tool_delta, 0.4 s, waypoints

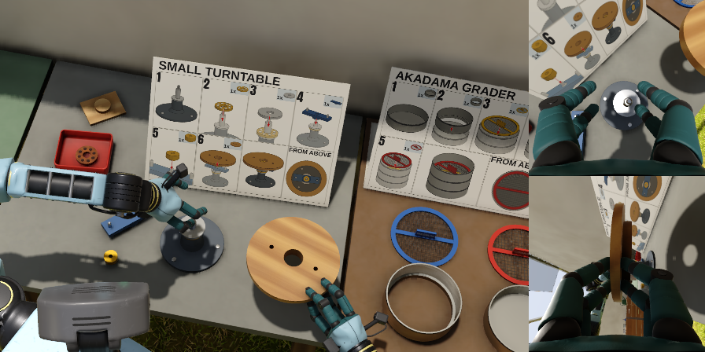R 231 1592 740, -56 -11 82, -6 99 9, 5, tips 19 -11 131, 19 10 130, -19 10 130, -19 -11 131. L -37 1572 917, 51 78 37, 58 0 -82, 54, tips 19 35 131, 19 -35 131, -19 -35 131, -19 35 131. Base. Camera 1717, 7 84 53, 100 -8 0

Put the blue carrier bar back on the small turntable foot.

R499499501501500500495t500531480i499459468m499458465r500546447 L439410482500500500498t500499500i500501501m500501501r500499501 B500500500
